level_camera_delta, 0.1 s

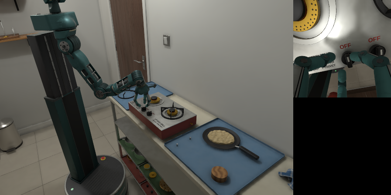R -65 660 1188, 2 100 1, -23 1 -97, 37, tips 0 -25 151, 23 14 151, -25 15 151. Base. Camera 789, -3 46 89, 100 7 0

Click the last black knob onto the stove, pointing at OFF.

R497487544500500500482t500509497i487493495m513492495
